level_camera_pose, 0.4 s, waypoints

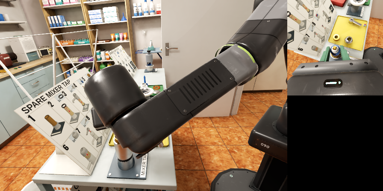R -95 261 355, -19 73 66, 96 0 28, 33. Camera 1308, -3 45 89, 100 8 0
R476565339481573566596500528033

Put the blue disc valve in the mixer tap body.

R476568339481573566596500528000
